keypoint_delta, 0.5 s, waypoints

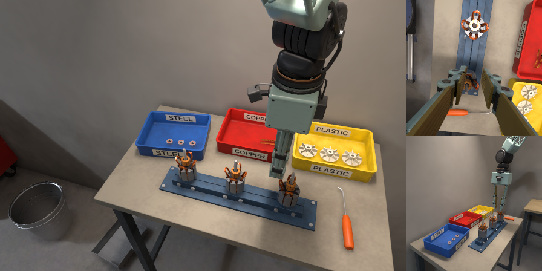R 148 536 446, -1 100 3, 33 -2 94, 33. Base. Camera 701, -4 69 72, 100 6 0

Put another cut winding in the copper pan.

R498551491503499493503502493 B500500500
